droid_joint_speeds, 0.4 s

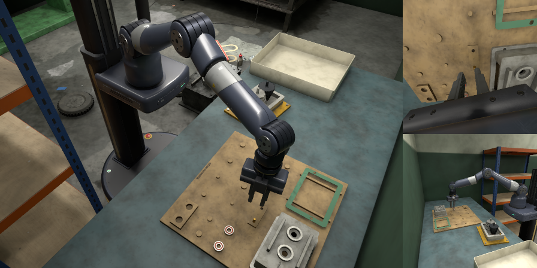R joints 18 69 35 -8 71 -117, 685 -227 94, 3 -14 -99, 98 20 0, 23. Torso joints 520. Base. Camera 800 -662 811, -39 56 -73, 82 58 0

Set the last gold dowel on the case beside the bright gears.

[0.06, 0.26, -0.35, 0.00, 0.08, -0.10, 0.80, 0.000, 0.000, 0.000, 0.000]
